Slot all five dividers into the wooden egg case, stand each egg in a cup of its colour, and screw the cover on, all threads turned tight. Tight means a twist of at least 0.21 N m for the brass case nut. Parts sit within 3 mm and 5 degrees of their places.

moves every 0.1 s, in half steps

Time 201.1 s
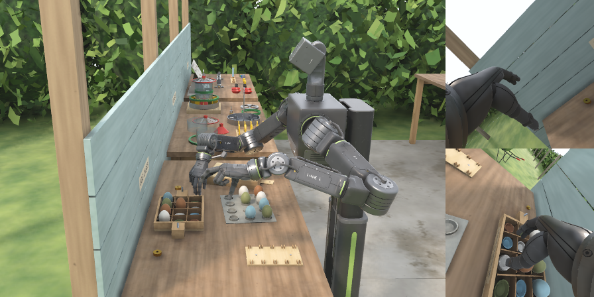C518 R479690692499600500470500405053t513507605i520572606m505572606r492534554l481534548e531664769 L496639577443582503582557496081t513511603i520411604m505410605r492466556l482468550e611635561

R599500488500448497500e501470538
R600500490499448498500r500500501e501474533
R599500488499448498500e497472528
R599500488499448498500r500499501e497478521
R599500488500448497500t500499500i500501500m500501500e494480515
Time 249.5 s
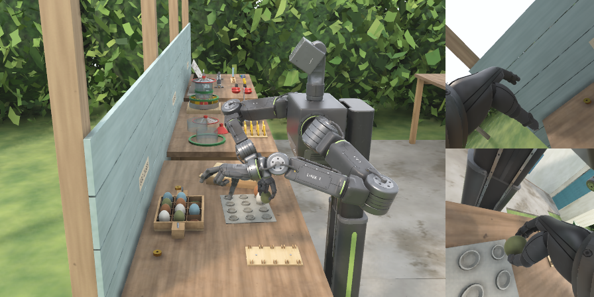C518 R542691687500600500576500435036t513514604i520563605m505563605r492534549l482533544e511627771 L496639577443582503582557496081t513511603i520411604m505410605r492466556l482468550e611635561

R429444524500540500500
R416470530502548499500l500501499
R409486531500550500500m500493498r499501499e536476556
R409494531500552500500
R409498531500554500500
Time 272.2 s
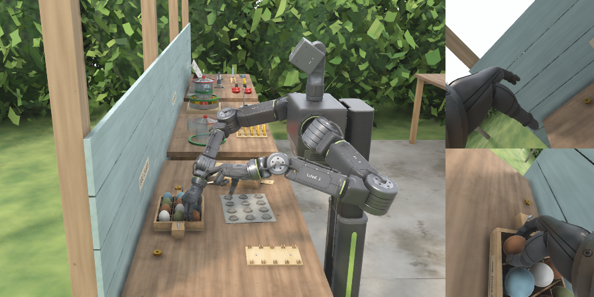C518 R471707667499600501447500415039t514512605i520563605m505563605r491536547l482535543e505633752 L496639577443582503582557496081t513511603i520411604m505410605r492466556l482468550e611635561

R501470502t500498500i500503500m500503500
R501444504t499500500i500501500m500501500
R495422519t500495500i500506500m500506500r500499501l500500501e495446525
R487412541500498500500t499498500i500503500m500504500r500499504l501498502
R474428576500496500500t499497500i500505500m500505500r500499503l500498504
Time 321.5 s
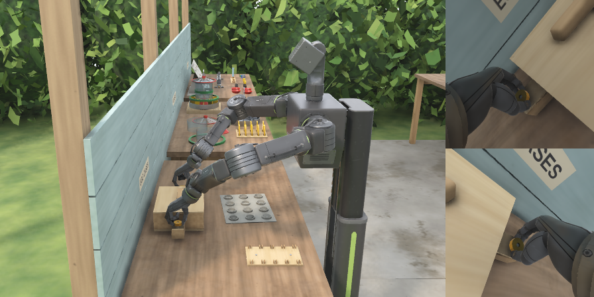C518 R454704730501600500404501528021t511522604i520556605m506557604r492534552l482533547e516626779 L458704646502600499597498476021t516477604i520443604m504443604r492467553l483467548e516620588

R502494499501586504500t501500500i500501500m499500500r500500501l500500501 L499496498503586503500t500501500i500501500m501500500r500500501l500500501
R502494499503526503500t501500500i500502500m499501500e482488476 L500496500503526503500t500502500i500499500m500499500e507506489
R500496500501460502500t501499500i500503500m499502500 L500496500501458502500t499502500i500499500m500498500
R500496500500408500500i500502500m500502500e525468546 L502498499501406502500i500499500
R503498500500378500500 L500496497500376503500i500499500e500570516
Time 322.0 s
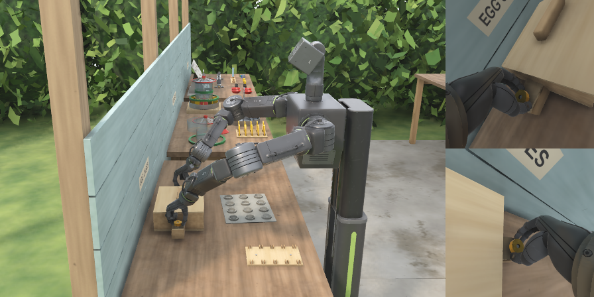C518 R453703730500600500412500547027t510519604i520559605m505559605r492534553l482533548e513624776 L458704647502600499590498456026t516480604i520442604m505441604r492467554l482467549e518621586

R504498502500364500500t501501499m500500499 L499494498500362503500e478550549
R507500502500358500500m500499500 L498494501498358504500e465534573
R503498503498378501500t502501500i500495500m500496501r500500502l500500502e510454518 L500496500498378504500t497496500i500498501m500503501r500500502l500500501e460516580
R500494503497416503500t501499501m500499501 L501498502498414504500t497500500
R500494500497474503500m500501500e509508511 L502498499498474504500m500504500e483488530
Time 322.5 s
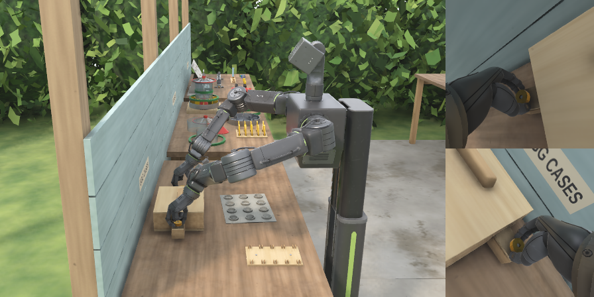C518 R454704730501600501409501459027t512519604i520558606m506559606r492534555l482533550e518616783 L458704646501600501590499545028t513481605i520439605m505442605r492467555l482468550e513628596

R502496499498538501500t501515496i499493498m499493497r499500500l500500499 L502498499498538501500t501492498i500504499
R503498497498590501500t503533487i498487495m499485494r500500498l500500498 L503498497500590500500t503475492i499513497m500510496r500499498l500499499
R500496500500622503500t506542478i497480491m499480490e489556478 L503498497500620500500t505461482i498520494m499517492r500500497l501500498e527464439
R500494500501636504500t506538480i497479491r500500497l501500498 L503496497500634500500t504459478i498518493m499520490
R498494501501640504500t506538480i497477491m499478490l501501498e454528432 L503498497500638500500t503459478i497518493m499521490r500500498l501500498
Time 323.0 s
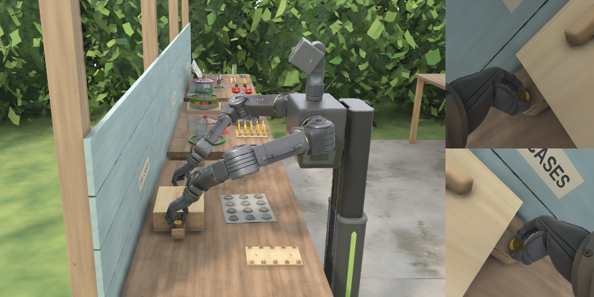C518 R454704730502600500400502498021t512523604i520556605m505558604r492534553l482533548e518624782 L458704647501600500600499506021t516477604i520445604m504443605r492466553l482467548e516622589

R500494500503624503500t503525490i498486495m500487495r500500499l500500499e450512424 L502496496501624502500t500474490i498511497m501513495e509456480
R500494500503588503500t500505499i499498500m502499500r500500501l500500501e458498436 L499494496503590503500t498497499i500502499m502503499r500500501l500500501e504470492
R500494500503536503500t500499500i499502500m505505501 L499496496503538503500t496505501i501500500m505498501e508506488
R500494500501470502500t500499500i499502500m502504501l500500501e502482509 L499498498501470502500t496504500i500499500m502498500
R502496499500416500500i499502499m501503500 L502498499501416502500t496502500i500498500
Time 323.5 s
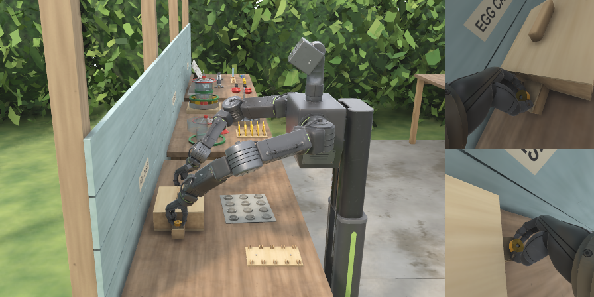C518 R453703730500600500416500554026t511519604i521557605m504558605r492533553l482533548e512625774 L458704646501600499586498449024t518479604i520443605m504442605r492467554l482467548e518619586

R503498500500380500500i499502500e536468559 L500496500500380503500
R504498502500366500500 L499496498501366504500e485558541
R505500503500360500500t500502499m500499500 L499494498501362504500e468538565
R504498502498372501500t500501500i500498501m501498501r500500503l500500502e517466527 L500496500500372503500t497497500i500502500m501499500r500500502l500500502e458508578
R501496502497406503500t500500501i500496501m501497501e509482514 L501498502497406503500t498489498i499503500m501504499r500500501l500500501
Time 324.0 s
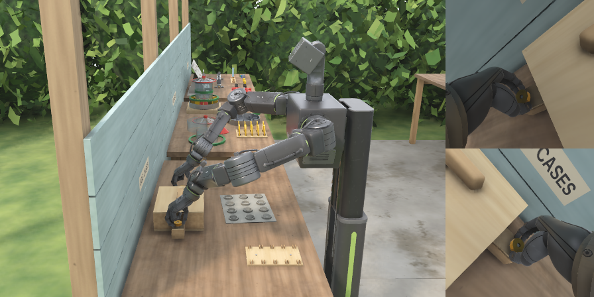C518 R454704730502600501404502474027t513520604i520559605m505559605r492533554l482533548e518618783 L458704646501600501595498530027t515481604i520442605m505441605r492467554l482467549e515628592

R499494498497456503500t500499500i500498500m500501500 L500498500497456503500t501473491i498511498m500512496r500499499l500499499e474486544
R502496499500522503500t501511498i499495498m500495498r500501500 L502498499498524501500t505460480i497518494m499519492r500500497l500500498
R503496497500580503500t503528490i498487495m499488495r500500498l501500498 L500496497498580501500t507460479i498518493m499519491l501500498e515466459
R502496499500618503500t504532487i498485495m499486494 L502498496500618500500t507459478i498520493m500520491r500500498l501500498
R499496498500636503500t505532485i498482494m499483493r500500497 L500498497500636500500t505460478r500500498e527452442
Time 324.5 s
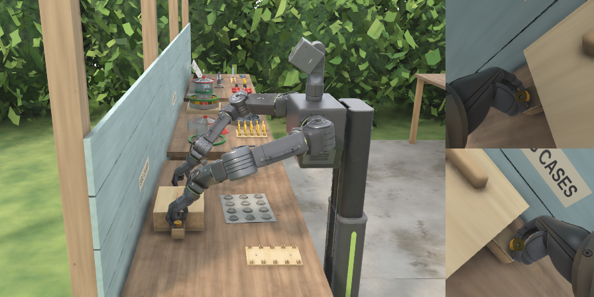C518 R454704730501600501401502485022t512523604i520557605m505558605r492534554l482533548e519623784 L458704646501600500598499519021t514478604i520445605m503444604r492466552l483467547e514624592

R497494500501642504500t506535482i497480492m500481491l500500498e459542435 L502498499500642500500t504462480i497518493m501517492r500500498l500500498
R499496498501632504500t503524490i498487496m500488495l500500499e450522424 L502498499501632502500t501474490i498511496m501511496l500500499e507442484
R500496500503596503500t501506498i499497499m500498499r500500501l500500501e457504435 L500496500503598503500t500494499i499503499m500503499r500500501l500500501e500458497
R500494500503558503500t500500499i500502500m499501500 L500496500503558503500t500501500i501500500m499500500
R500494500501528502500t500499500i500503500m500502500l500500501 L500496500503528503500t500502500i500499500m499500500
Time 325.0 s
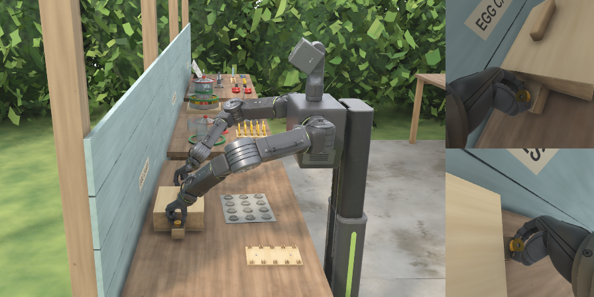C518 R454704730500600500418500558024t511521604i520557605m504558604r492534553l482533548e512627773 L458704646501600499584499446024t515480605i521443605m504443605r492467552l482467547e516615587

Rm500502500 Lt500501500i500498500m499498500
Rt501501500 Lt499501500i500498500m500497500
R503498500m500501500 Lt499502500i500498500
Rm500499500 Lt499501499i500499500m500499500
Rt501502500m500499500 Lm500501500
R503498500500488500500 L504500502500488500500t500501500r500500501
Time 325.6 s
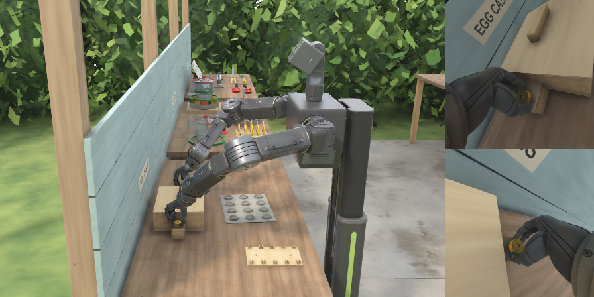C518 R453703730500600500421500562027t511519604i520559605m504559604r492534554l482533548e512627772 L457704646500600500581500441029t514482604i521441605m503441605r492466552l482467547e516615588

R503498500500450500500e513486525 L504500502499450498500l500500501
R500500500500410500500t501503499 L504500502499410498500m501500500
R501498502500380500500e537470560 L500496500498378501500t499499500i499499500m501499500r500500502l500500501
R504500502500366500500 L499494498498364504500t499499500m501499500l500500501
R505498503498362501500e528456544 L497494500499360506500e475548557
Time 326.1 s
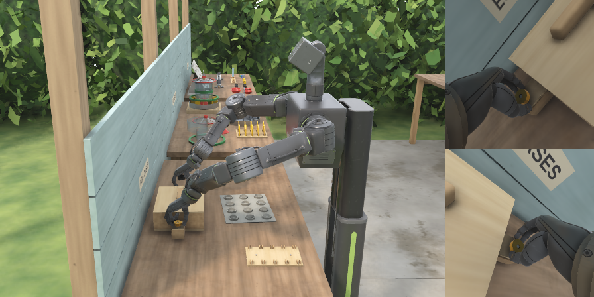C518 R453703730501600501401501512027t514520604i520559605m504559605r492534554l482533548e516623780 L458704646503600500600497492030t513483604i520440605m504440605r492467554l482467548e517625588

R503498503498370501500t499499501i500498501m501498501r500500502l500500502e516458526 L500496500499370506500t499497500i500503500m501502500r500500501l500500502e461522576
R500496503497402503500t500497501i500496501m501501501 L502498499498402504500t499495500i500504500m501504500e464500569
R500496500495450504500e508496509 L502496499498448501500
R502496499497518503500t500509498i499495498m500496498 L502496499498516501500t500501500i500504500m500504500
R504498499498576501500t502527492i498488496m500487495r500500498l500500498 L503496497498576501500t502483495i499507498m499507497r500499499l500500499e514470463
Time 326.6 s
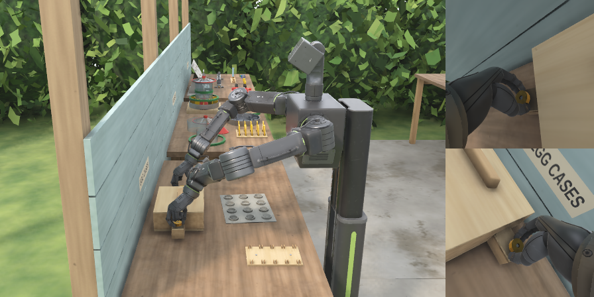C518 R454704730501600500409500458026t513519604i520557606m505559605r492534556l482533550e519619785 L457704646501600500589499546026t512481605i520444605m506443605r492467555l482467550e512626597

R503496500501616502500t503532488i498486495m500485494 L503498497500616500500t505466486i498514495m499514493r500500498l500500498
R500494500501634504500t505532486i497483493m499484493r500500497l501500498e476550458 L506498498500632500500t505457477i497518492m499518490r500500497l501500498e526456440
R499494498501640504500t506534483i497480492m499482492l501500498e458536436 L505498496500638500500t504459478m500518491l501500498
R499496498501634504500t504528488i497484494m499485494e449520423 L505498496501632502500t501468486i498515495m500514494e511454473
R500494500503600503500t501510498i500495499m501496499r500500501l499500500 L501496494503600503500t499490498i500506499m500505499r500500501l499500500e504468489
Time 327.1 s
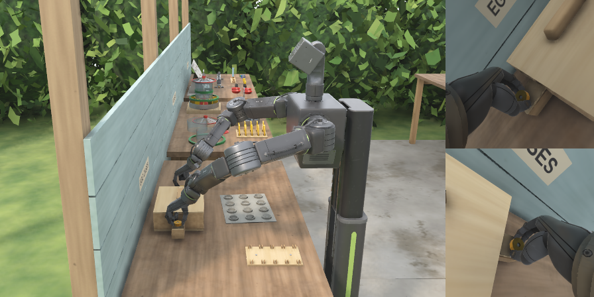C518 R454704730501600500404501530021t513523604i520556605m504557604r492534553l483533547e516628778 L458704647502600499597498474020t517477604i519445604m505444604r492466552l483467548e516618588

R502494499503556503500t499500500i500501500m501502500e467490454 L500496497503556503500t498502500i501500500m499500500l500500501e506494492
R503494500501488502500t499499500i501502500m501503500l500500501e492474496 L502498499501490502500t498503500m500499500l500500501
R501496502501430502500t500499500i500502500m501502500l500500501 L502498499500430500500t498502500i500499500l500500501
R501498502500388500500i500502500m500501500 L502496499501388502500
R504498502500368500500t500501499 L499496498500366503500e488564536
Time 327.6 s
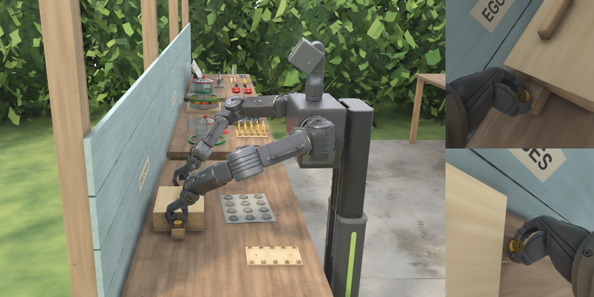C518 R453704730500600500406500533028t512519605i521559605m505560605r492534554l482533548e515624778 L458704646502600499596498471027t515481604i520442605m504441605r492466553l482467549e518623586

R506498501500360500500m500499500 L499494498499358506500m501501499e473544558
R504498502498364501500t500501500i499498500r500500502l501500502 L500496500498364504500t497497500i499500500m501498500r499500502l500500501e457516582
R501496502497396503500t500499500i499496500m500496500 L501496502498396504500t497495500m501498501e460498574
R500494500498440504500i499496500m500501500e498480501 L503498500498440501500t498499500
R502496499500510503500t501507499m500497499 L502498499498510501500t501483495i500508498m500507498r500500499l501500499e492476506
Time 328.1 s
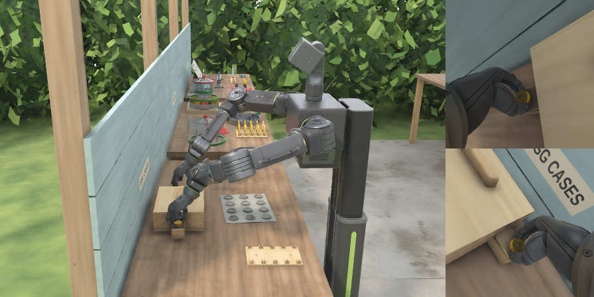C518 R454704730501600500410501456027t512519604i520558605m505558605r492534555l482533550e518616783 L458704646501600500588499547027t512480605i519442605m505440605r491466555l482467550e513627597

R503496497501570502500t503525492i499489496m500490496r500500498l500500498 L500498497498570501500t504468487i499516495m500516494r500500498l501500498
R502496499498612501500t504531488i498486495m499486495 L502498496500612500500t506459478i498521492m499520491
R499494498500632503500t505532486i498483494m499484494r500500497 L502496496500632500500m499518492r500500498l501500498e527458442
R499494498501638504500t506534484i497481493m499482492l500500498e462538441 L503498497500638500500t506459478i497520493m500518492r500500498l501500498
R499494498501636504500t504529487i497483494m500485493e450520424 L503498497501634502500t504466484i497516494m501515494l500500499e511452473
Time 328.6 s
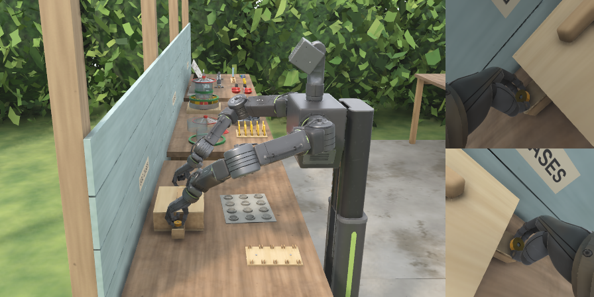C518 R454704730502600500402502518021t512523604i521557605m505557604r492534553l482533548e517626781 L458704646502600499599498485020t513477604i521445605m504444604r492467552l483467547e516621589

R500494500501606504500t501512496i499494498m500495498l501500500e454506432 L500496497503604503500t501486496i498506498m500506498r500500501e508466488
Rt500500499i500501500m500501500r500500501l500500501 Lt500501500i499500500m498501500l500500501e505490491
R501494502501496502500t500499500i500502500m500502500e493482495 L500498500503496503500t499502500i500499500m499499500
R501496502501436502500i500502500m500502500e517472533 L501498502501436502500t498501500i500499500m500498500
R501496502501392502500 L502496499500392500500t498501500i500498500m500498500
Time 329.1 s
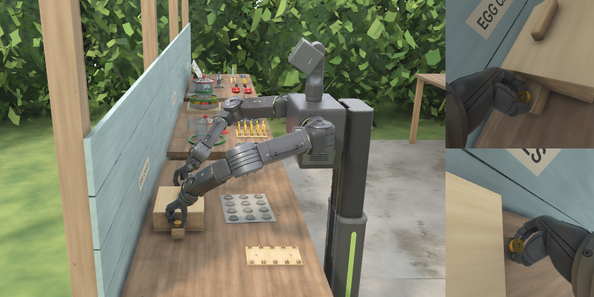C518 R453704730500600500412500548027t511519604i520558605m505559604r492534553l482533548e513625775 L458704646502600499589498455026t513481604i521443605m504442605r492467553l482467548e518620585

R503498500500370500500m500500501 L499496498500370503500
R504500502500360500500m500499500e531460547 L499496498500360503500m500499499e473548558
R504498502500362500500t501500500i499499500m501499500r499500502l500500502e519454529 L501496502500362503500t500497500i499502500m502501500r500500502l500500502e458522581
R501496502497392503500i499496500m501496500e509464514 L501496502498392504500t500495500i499504500m502503501e457500580
Rm500501500 Lt500499500m501503501
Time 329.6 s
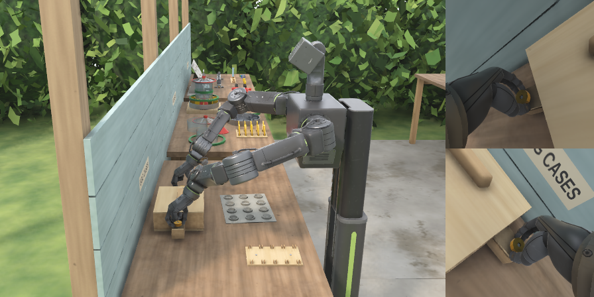C518 R454704730502600501407502464027t513519604i520559605m505559605r491534555l482533550e518617783 L458704646502600501592498539026t512481605i520443605m505442605r492467555l482467549e514628595

R502496499498502504500t500505500i500499500m500498500 L502498499497502503500i500503500m500501500e490478510
R503496497500564503500t502523494i499491498m499491497r500500498l500500499 L503498497498564501500t502484496i499506498m499506497e512472467
R503496497501608502500t504537484i498484495m499483493l501500498 L503498497500608500500t504467487i498513495m499514494r500500498l500500498
R499496498500632503500t506540479i497479492m499481491r500500497 L505498496500630500500t506456477i497519492m499519491l501500498e527462442
R499496498501640504500t507539479i497476491m500478490l501500498 L503498497500638500500i498520492r500500497
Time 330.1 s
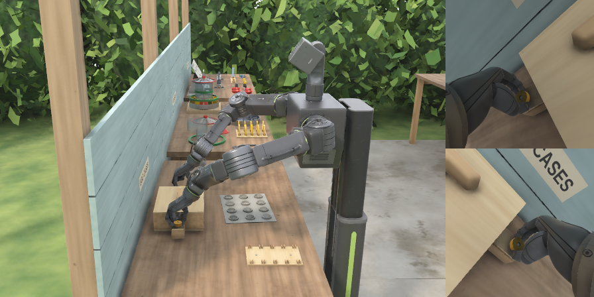C518 R454704730501600500400501497021t512524604i520558605m504557605r491534553l482533548e519624783 L458704647501600499600499506021t514478604i519445605m504444604r492467554l482467548e515623591

R499496498501638504500t506534483i498479493m500482492r500500498e452528426 L503498495502638499500t503464483i498518494m500517493l501500499e513450471
R500496497503610503500t502516495i500492498m499492497r500501500e454512429 L501496494501608502500t499485495i499507498m502507497r500499500l499500500
R500494497503568503500t501501499i499502500m496500500r500500501l500500501 L497496497504568505500t497503500i499499500m502500500r500500501e504486492
R500496500501504502500t501500500i499503500m499502500e491482492 L499498498503502503500t497504500i499498500m501499500l500500501
R501496502501442502500t501500500i499503500m499502500e514474530 L502498499501440502500t497503500i499498500m500498500
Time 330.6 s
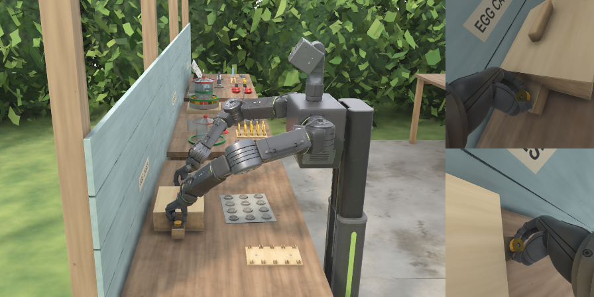C518 R454704730500600500418500557025t510520604i520559605m504558605r492534553l482533548e512627773 L458704646501600499584499446024t517480604i521444605m504443604r492467553l481467548e517618586

R501496502500396500500t501500500i500503500m500502500 L500496497501394502500i499498500m500498500
R503498500500372500500t501501499i500501500m500501500e536464559 L499496498500370503500
R504498502500362500500 L499496498498360504500e475550557
R506498501498360501500t501501500i500499500m501499500r500500502l500500502e519452529 L500496500498360504500t498499500i500499500m501500500r500500502l500500502e458522581
R503496503498388501500t501499500i500495500m501496500 L500496500498388504500t498495500m501503500e458500578
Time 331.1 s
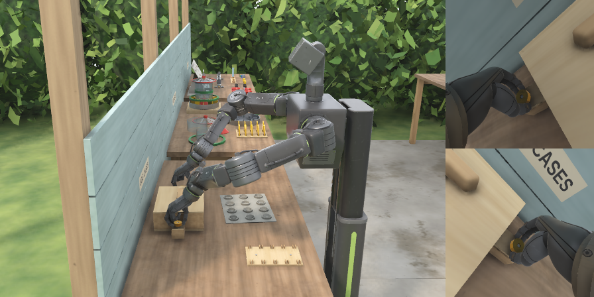C518 R454704730502600501402502481028t512519604i520560605m504560605r492533554l482533549e517619782 L458704646502600500597498523028t514481604i520441605m504441605r492467554l482467549e516628591

R498494501497428503500m501498500e505478506 L501498502498430504500t499500500m501503501
R502496499497494503500i500495500m500501500 L502498499498496501500m501504501
R503496497500556503500t501513497i499495498m500495498l500500499 L502498499500556500500t501495499i500501500m500501500e508472472
R504498499500602503500t503530490i498487496m500487495r500500498l500500498e503562495 L504498499500602500500t503476493i499510498m500508496r500499498l500500499
R500496500500628503500t505540480i497480492m499480491l501500498 L504498499500626500500t504462483i498518494m499515492r500500497l501500498
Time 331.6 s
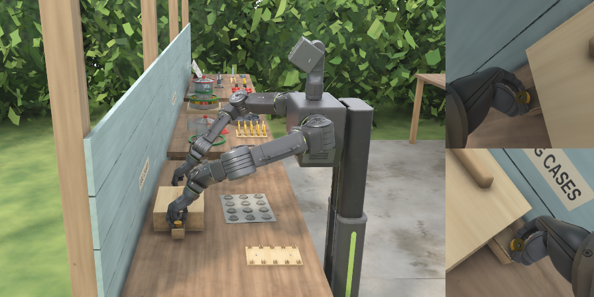C518 R454704730501600500403502476022t513523603i520557605m505559605r492533555l482533549e520622784 L457704646501600500597499526024t513480604i520443605m505443605r492466555l482467550e514625594

R498494501501640504500t505537481i497479492m499479490r500500497l501500498e461536444 L503496497500636500500t504458478i498519493m499520490e523454450
R498496501501642504500t504534483m499479491e448526421 L503498497500640500500t502463482i498516494m499518491r500500498
R500494503503616503500t501516495i500490498m500491497r500500499e450504427 L500496497501614502500t500483495i499507498m501508497r500499500e505450491
R501494502503576503500t499500500i501501500m500501500r500500501l500500501 L499494498503576503500t500502500i499500500m501499500r500500501l499500501
R503494503501510502500t499500499i501502500m501502500e489486486 L500496500503510503500t500503500i500499500m501498500e510524487
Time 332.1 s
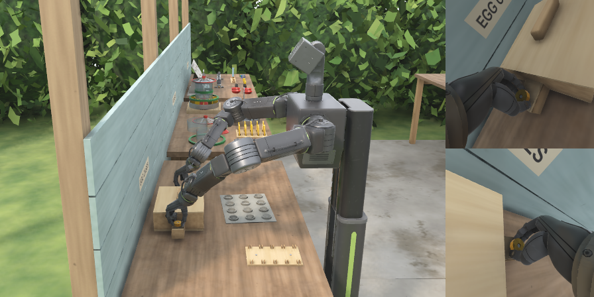C518 R454704730500600500417500556023t514522604i520557605m505558605r492533552l482533547e512626773 L458704646502600499585498448023t516478604i520443605m504443605r492466553l482467548e516616588

R503496503501446502500t499500500i500502500m501502500 L500496500501446502500t499502500i500499500m501498500r500500501
R503498500500398500500t500501499e530472553 L502496499501398502500
R504498502500372500500 L499496498500372503500
R504498502500360500500t499502499e532458551 L499496498499360506500e476548553
R504500502500356500500t499499501i500499500m499499500r500500502l500499502 L498496501498358504500t498499501i500498501m501500501r500500502l501500501e463528575
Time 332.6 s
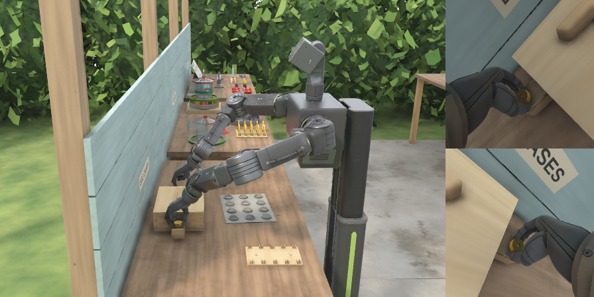C518 R454704730501600501400501503026t514520603i520559605m506560605r492533553l482533548e517621781 L458704646502600500600498502027t515481604i520441605m505441605r492466554l481467549e517627588

R501496502498382501500t499498501i500496500m499496500e508460516 L500496500498384504500t498495501m501504501e461510576
R500494503495424504500t499498501i500499500m500498500 L501496502500424503500t499500500
R502494499495488504500t500511498i499494499m500495499r500501500l500501500 L502498499498490501500t500495499i500502500m500501500e488488517
R503496497500554503500t502528490i498487495m500488495r500501498l501501498 L503498497498554501500t502478493i499511497m499508496r500500498l500500499
R503496497501602502500t504537483i498482493m499484492r500500497 L504498499498602501500t504464484i498518494m499515492l500500498e522464445
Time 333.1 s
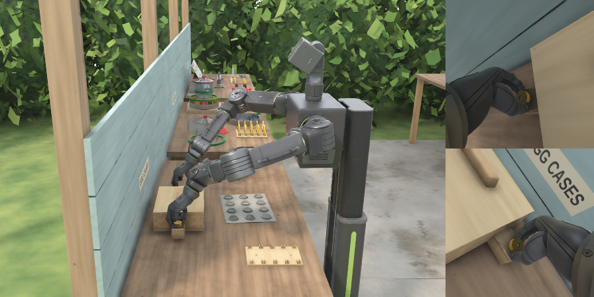C518 R454704730501600500407501463023t512521604i520557605m505558605r492534555l482533549e519619784 L457704647501600500591499540024t513480605i520443605m505443605r492466555l482467550e513627596

R502496499500628503500t506536482i498480492m499482491l501500498 L503498497500628500500t506457477i497520492m499520490r500500497
R499494498501640504500t507537481i497479492m499480491r500500498l500500498e467544447 L502498496500638500500t504459478i497518493l501500498e522448451
R499494498501642504500t507533484i496481493m500483493r500500498e453528427 L505498496502642499500t502462481i498516494m499518491r500500498
R499494498503616503500t503516495i497492498m501492498r500500499e452510426 L502496496501616502500t499482494i500508498m500509497r500500499e498442494
R500494497503578503500t500500499i499501500m501501500r500500501l500500501 L499494496503576503500t499501500i501500500m501500500r500500501l499500501
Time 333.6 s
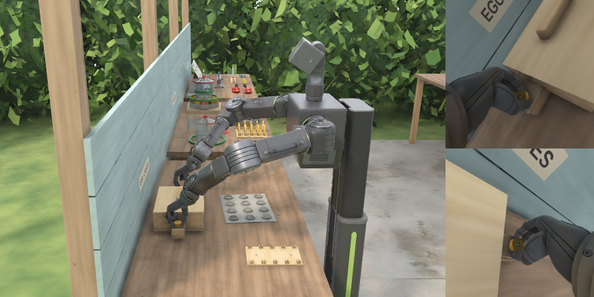C518 R454704730501600499412501547021t511522604i522556605m504556604r492534551l482533547e514627776 L458704647502600499590497456020t516477604i520445604m503443605r492466552l483467547e516617588

R502494499503542503500t500499500i500502500m500502500e478492467 L497494497504540505500t499502500i500499500m501499500l500500501
Ri500502500m500503500 Lt499502500i500499500m501498500l500500501
Rt501500500i500502500 Lt498501500i499499500
hold
Li500499500
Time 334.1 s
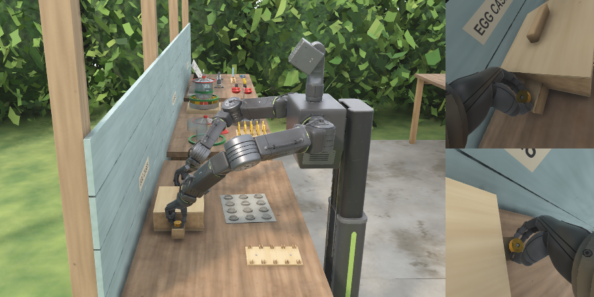C518 R454704730500600500421500562027t510520604i522559605m504560605r492534553l482533548e511626772 L458704646500600500581500441027t515482605i520442605m505441605r492466553l482467548e516614588

Rm500499500
Lt499499499
R500500500500470500500 L504500502499470498500
R500500500500428500500 L504500502499428498500t499498499i500501500
R501498502500390500500e537476560 L503500500498390501500e509574498
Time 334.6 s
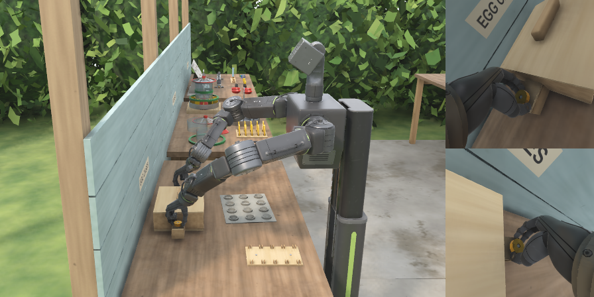C518 R453704730500600500414500551027t511519604i522559605m504559605r492534553l482533548e512625774 L458704646502600500588498452027t514481604i520442605m505441605r492466553l482467548e517618587

R504498502500370500500 L499496498500368503500
R504498502498362501500t500501499e533458553 L497494497499360506500t501500501e478554552
R505500503497360500500t501499500i498499500m501500500r500500503l500499502e521454535 L499496498498358504500t499502501i500499500r500500502l500500502e469542569
R501496502498384501500i498496501m501496501e510462518 L500496500498386504500m500504501e466520572
R498494501498424504500t501498501i499496500m501501500 L503498500498424501500m500504500
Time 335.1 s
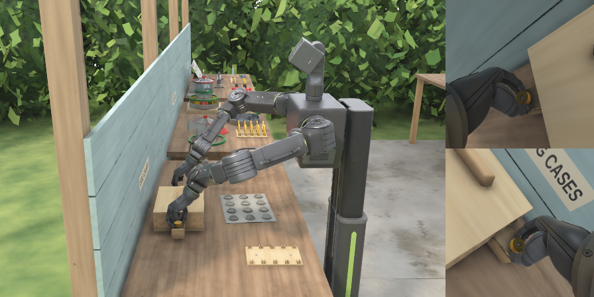C518 R454704730501600501408502461028t512518604i520559606m505558606r492534555l482532550e518618783 L457704646501600501591499542028t513483605i520441605m505442605r492466555l482467550e514628594

R500494497498490504500t501510499i499495499m500496499r500501500 L503498500498490501500i500499501m500504500e488486517
R503496497498554501500t503527492i498488496m499489495r500500498l501501498 L504498499498554501500t501486497i499505499m500504498l500500499
R503496497498602501500t505538483i497482493m499483492 L504498499500602500500t502474492i498511497m500509496r500500498l500500498e522464445
R499494498500628503500t506536482i498481492m499483492r500500498 L503498497500628500500t501477493
R499494498501640504500t506536481i497479491m500481491r500500498l500500498e465544446 L503498497500638500500t501476492i499509498m500512495r500500497l501500498e523452450
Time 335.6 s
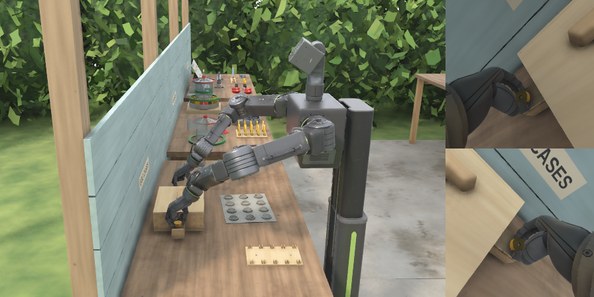C518 R454704730502600500400502503021t512523604i521556605m504557604r492534553l483533548e519624783 L458704646501600499600499500023t514479604i519444604m505444605r492466553l482467548e515624591

R499494498501642504500t505533484i497481493m500483493e452530426 L503498497500642500500t501475492i499509498
R499494498501616504500t502516495i498492498m501492497l500500499e453512427 L500496497501616502500t500489497i500504499m500506498r500500499e498442494
R500494500503578503500t500501500i501500500m500501500r500500501l500500501 L500496497503576503500t500501500i499500500m499500500r500500501l499500501
R500494500503512503500t500499500i501501500m500502500e487486485 L500498500503510503500t500502500i500499500m500499500
R500496500501448502500i500502500m500502500 L502498499501446502500t499502500
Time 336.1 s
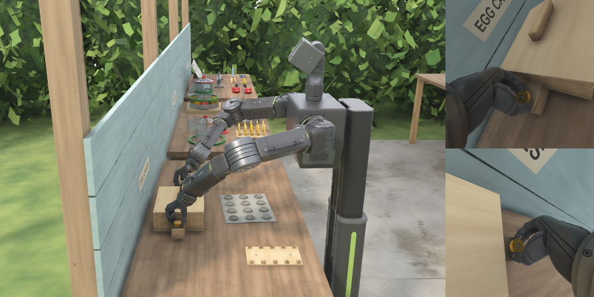C518 R453704730500600500416500554026t510520604i520558605m504558605r492534553l482533548e512627773 L458704646501600499586499448026t515481604i520443605m505442605r492466553l482467548e516616588

R501496502500400500500t501500499i500503500m500502500e529472551 L502498499501398502500r500500501
R503498500500374500500i500502500 L499496498500372503500
R504498502500362500500m500500499e532458551 L499494498501360504500e480552548
R504498502498358501500t501500500m501500500r500500502l500500502 L500496500498358504500t499499500i500499500m500499500r500500502l501500502e466536572
R503496503497384503500t501499501i500496500m501497501e506452513 L501496502498384504500t499495500m500499500e463516575
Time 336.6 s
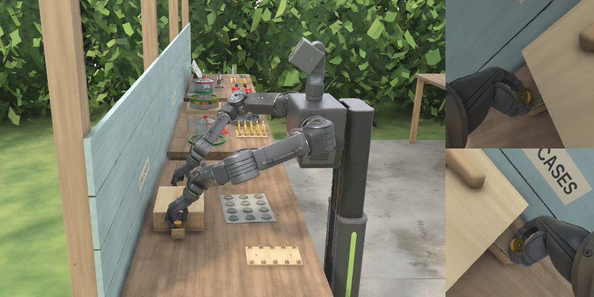C518 R454705730502600501404502473028t512519604i520560605m504560604r492534554l482533549e518620782 L457704646502600501596498529028t513482604i520442605m505441605r492467555l482467549e515627591

R500494503497426505500 L501496502498424504500t500488498i499504500m500505499r499500501l501500501e470500558
R500494500497490503500i500496500m501496500 L502496499500488503500t502472491i498513497m499514495r500500498l500500498
R503496497500554500500t501511498i499496499m500496498 L500498497498552501500t505460480i498520493m499520491e508474475
R503496497500602500500t502528491i498488496m500490495r500500498l500500498 L502498496500600500500t506459478i498518493m499520490r500500497
R502496499501630502500t505538482i497482493m499483491 L503498497500628500500t506458477i498519492m500520490l501500498e525462443
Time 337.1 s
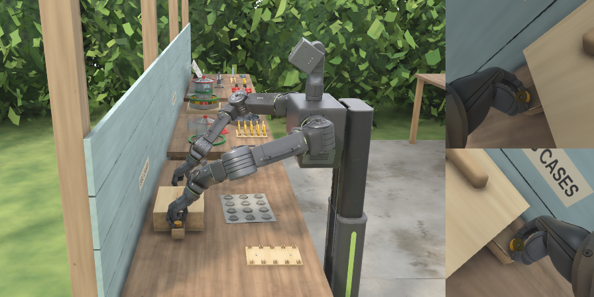C518 R454704730502600500401502485023t512522604i520557605m505557605r492534554l482533549e519621784 L458704646501600500598499519021t513478604i520445604m504444604r492467553l482467548e514625594

R499496498501638504500t506538480i497479492m499480490r500500497l501500498 L502496496500638500500t505460479i497518493m500519491r500500498
R499496498501640504500t506536482i498480492m499481491e454534429 L503498497500640500500t504464482i497516494m499517492e516450469
R500494500501616504500t502518494i499490497m500491497r500500499e454514429 L502496499501616502500t502481494i498508498m497510497e506460485
R500494500503580503500t499500500i500501500m501501500r500500501l499500501 L500496497503578503500t500501500i500501500m499501500r500500501l500500501
R500494500503518503500t499499499i499502500m501502500e485488481 L500498500503516503500t499502500i501500500m499500500e513520487
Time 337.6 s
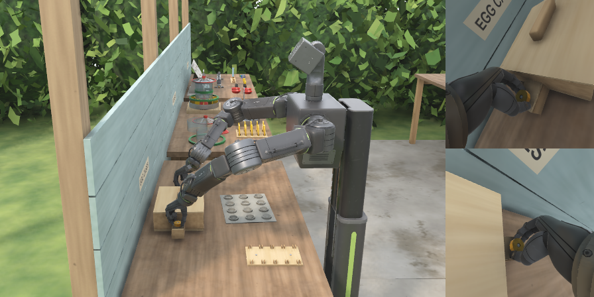C518 R453704730501600500418501557025t512520604i520557605m505558605r492534553l482533548e513627774 L458704646501600499584498446024t514480605i520444605m506443605r492467552l483467547e517617587

R501496502501452502500t500499500i500503500m501503500 L502498499500452503500t499501500i500499500m499499500
R503496500501402502500e528470550 L502498499500402503500t499501500i500498500m500498500e510574500
R504498502500374500500t500501500 L499496498500374503500t499502500i500498500m500498500
R504498502500362500500e533460553 L497494500501360504500i500498499m500499499e476548553
R504500502499358498500t500501500i500501501m500501501r500500502l501500502 L498494501501356504500t500499500i499500500m500499500r500500502l500500502e460526577
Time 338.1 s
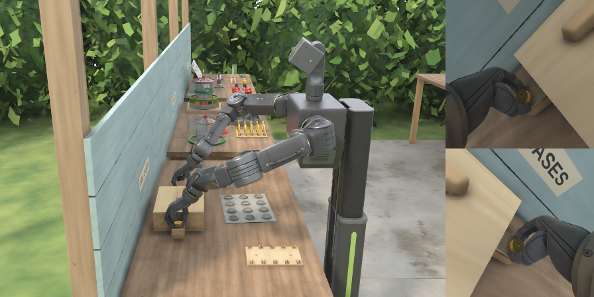C518 R454704730501600501400501494028t512519604i520560605m505560605r492534553l481533548e517622781 L458704646502600500600498509029t513482605i520441605m505440605r492467553l482467548e518627588

R501496502497382503500i500497501m500496501e506452513 L500496500498380504500t500494500i499504500m500504500r500500503e457502580
R498494501497420505500t501500500i500496500 L500496500498418504500i500503501m500504501l500500502e464490566
R500496500498482504500i500494500m500495500e512512511 L502496499497480503500t500499500i500504501m500504501
R502496499500546503500t501510498i499495499m500496498 L502496499498544501500t501490498i500503499m500503499
R503496497500596500500t502528491i498489496m499490495r500500498l500500498e507562499 L503498497498594501500t503473491i498511496m499511495r500500498l500500498
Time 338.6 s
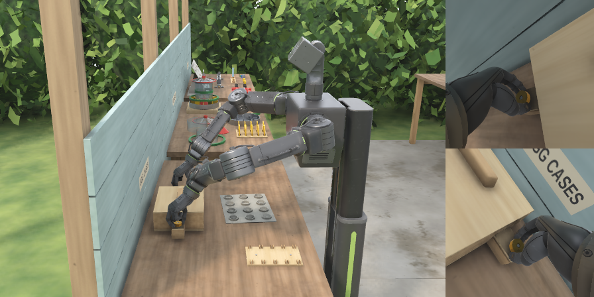C518 R454704730501600500406501467024t512520604i520556606m505557605r492534555l482533550e519619784 L457704646501600500593499537024t513481605i520444605m505443605r492467555l482467550e513626596

R503496500500624503500t505541480i497482492m499483491 L503498497500624500500t505461481i498517493m499517491e527468439
R500494500500638503500t507541478i497479491m499480490r500500497e466542450 L503498497501636502500t504463483i498515494m499515493r500500497e523456450
R499494498501642504500i497477491m499479490l501500498e452530426 L505498496502642499500t502464483i498516494m500516493l501500498
R499494498503622503500t503522493i499488497m499489496r500500499l500500499e450512424 L502496496501622502500t499481494i498508498m501508497r500500499l500500499e503448487
R500494500503586503500t499500500i501500500m501501500r500500501l500500501e460500439 L499496496503584503500t498501500i499500500m501500500r500500501l500500501
